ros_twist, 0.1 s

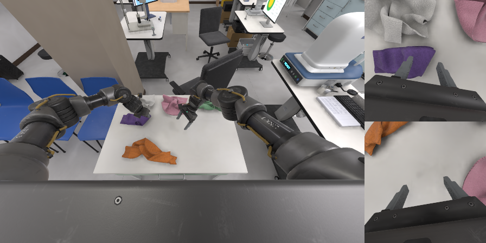R 552 0 850, -28 45 -85, 85 53 0, 88. L 604 261 873, 33 2 -94, -30 -95 -12, 60. Base. Camera 120 0 1554, 53 0 -85, 0 -100 0

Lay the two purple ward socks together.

right_twist: {linear: {x: 0.000, y: 0.000, z: 0.000}, angular: {x: 0.00, y: 0.00, z: 0.00}}
right_gripper: {position: 0.088}
left_twist: {linear: {x: 0.000, y: 0.000, z: -0.096}, angular: {x: 0.00, y: 0.00, z: 0.00}}
left_gripper: {position: 0.060}
cmd_vel: {linear: {x: 0.000, y: 0.000}, angular: {z: 0.00}}
